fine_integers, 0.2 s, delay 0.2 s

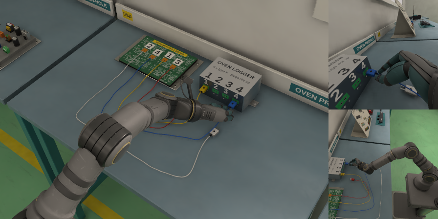R 683 -77 43, 82 3 -57, 4 -100 1, 0, tips 13 29 104, 14 47 106, 6 37 63. Base. Camera -32 -485 965, 49 45 -75, 64 -77 -5
68256,-7667,4307,-27768,-587,-14443,16,1311,2929,10416,1396,4747,10563,554,3663,6264,0,0,0

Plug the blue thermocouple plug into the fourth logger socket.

68943,-7528,4236,-27775,-585,-14430,0,1317,3411,10303,1388,4242,10334,454,3663,6265,-5,-5,0
